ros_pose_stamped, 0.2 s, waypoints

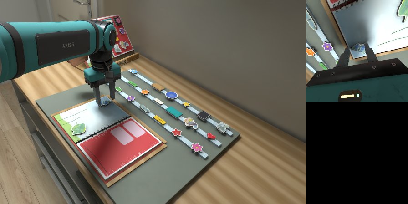R 711 306 53, 2 -3 -100, -99 17 -3, 45. Camera 345 -199 492, 64 50 -59, 66 -74 9
pose: {position: {x: 0.7112, y: 0.3056, z: 0.0534}, orientation: {x: -0.646, y: 0.763, z: -0.018, w: 0.001}}
gripper: {position: 0.0449}

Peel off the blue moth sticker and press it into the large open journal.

pose: {position: {x: 0.7133, y: 0.3033, z: 0.0520}, orientation: {x: -0.645, y: 0.763, z: -0.050, w: 0.000}}
gripper: {position: 0.0154}
